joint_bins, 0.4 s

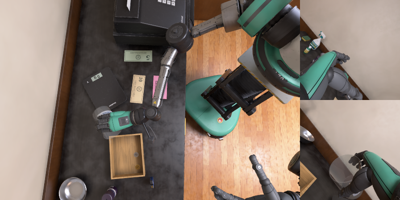R joints 57 34 -60 74 -12 -67 70, 700 -309 171, 44 -45 -78, 77 -27 58, 81, tips 15 -6 125, 21 89 126, 4 91 126, -12 87 122, -28 84 109. L joints 46 23 -7 112 74 -65 74, 499 59 517, -5 -100 -5, -100 5 1, 96, tips 15 12 123, 21 -106 124, 4 -106 125, -13 -107 122, -28 -104 102. Torso joints 353. Camera 586 -147 1005, -11 -14 -98, -74 67 -1

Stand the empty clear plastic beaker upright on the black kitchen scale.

111 160 149 155 152 136 168 176 128 128 128 128 128 128 128 128 128 128 128 128 128 128 128 128 128 128 128 128 128 128 255 128 128 128 128 128 128 128 128 128 128 128 128 128 128 128 128
